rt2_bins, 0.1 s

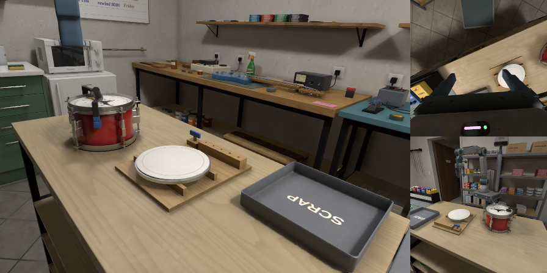R 481 -25 373, 0 0 -100, 0 100 0, 110. Base. Camera 488 -403 381, 41 83 -37, 91 -42 6

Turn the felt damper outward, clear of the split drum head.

0 128 128 128 128 128 128 0 130 128 128
